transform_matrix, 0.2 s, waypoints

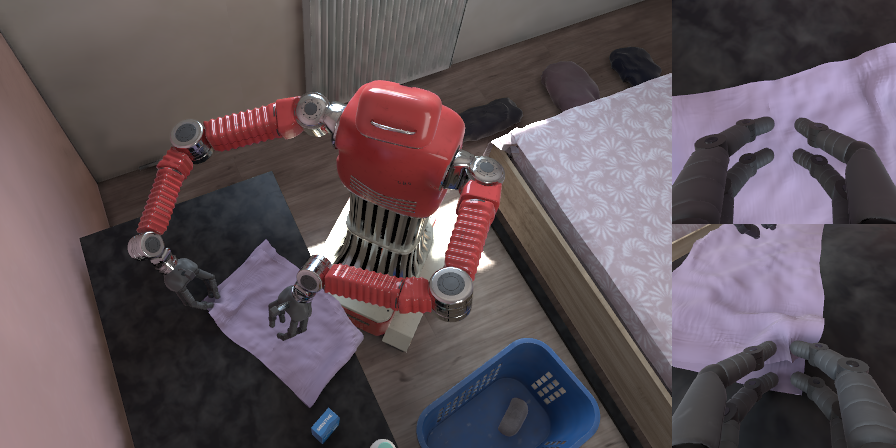R 593 -314 767, 4 70 -71, 100 -7 0, 13, tips 19 -15 147, 18 14 147, -18 14 147, -18 -14 147. L 585 -87 803, 42 -23 -88, -47 -88 1, 19, tips 18 18 146, 18 -18 147, -18 -18 146, -18 18 146. Camera 992 244 2355, -43 -19 -88, -43 90 2
right matrix: 0.049 0.998 0.044 0.593 0.706 -0.066 0.705 -0.314 0.706 -0.004 -0.708 0.767; gripper: 0.013; thumb: 0.019 -0.015 0.147; index: 0.018 0.014 0.147; middle: -0.018 0.014 0.147; ring: -0.018 -0.014 0.147
left matrix: 0.780 -0.467 0.417 0.585 -0.409 -0.884 -0.225 -0.087 0.473 0.005 -0.881 0.803; gripper: 0.019; thumb: 0.018 0.018 0.146; index: 0.018 -0.018 0.147; middle: -0.018 -0.018 0.146; ring: -0.018 0.018 0.146

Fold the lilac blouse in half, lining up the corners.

right matrix: 0.049 0.998 0.044 0.593 0.706 -0.066 0.705 -0.314 0.707 -0.004 -0.708 0.766; middle: -0.018 0.015 0.147; ring: -0.018 -0.015 0.147
left matrix: 0.749 -0.512 0.420 0.549 -0.448 -0.859 -0.249 -0.126 0.489 -0.001 -0.872 0.803; middle: -0.018 -0.019 0.146; ring: -0.018 0.017 0.146
